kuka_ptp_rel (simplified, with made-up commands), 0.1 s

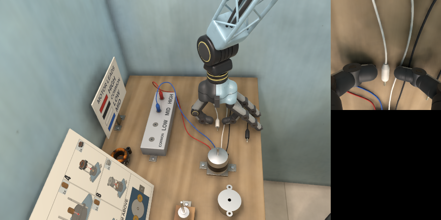R joints -14 64 -18 92 41 36 127, 750 44 6, -5 10 -99, -93 -38 1, 25, tips 0 -25 158, 30 125 157, 0 23 160, -30 125 157. Torso joints 638. Camera 522 577 725, 43 -52 -74, -85 -50 -13

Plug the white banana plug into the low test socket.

PTP_REL {A1 0.04, A2 0.26, A3 0.02, A4 -0.26, A5 0.02, A6 0.02, A7 0.03}
GRIP(25.2)
